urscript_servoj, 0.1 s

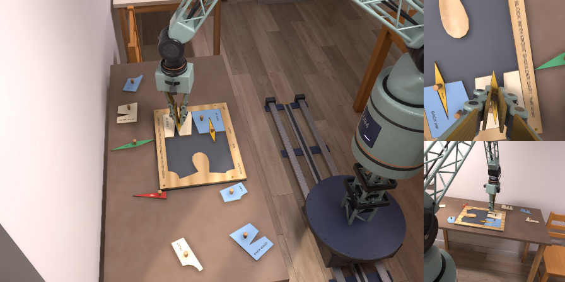R joints 10 52 96 -1 32 -81, 841 -153 86, -1 -1 -100, 95 -31 0, 12. Torso joints 226. Camera 879 925 1123, -10 -67 -74, -99 15 0
servoj([0.1818, 0.9080, 1.6748, -0.0250, 0.5638, -1.4199])
rq_move(238)
set_torso([0.226])

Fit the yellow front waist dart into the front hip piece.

servoj([0.1486, 0.9185, 1.6551, -0.0095, 0.5724, -1.5134])
rq_move(245)
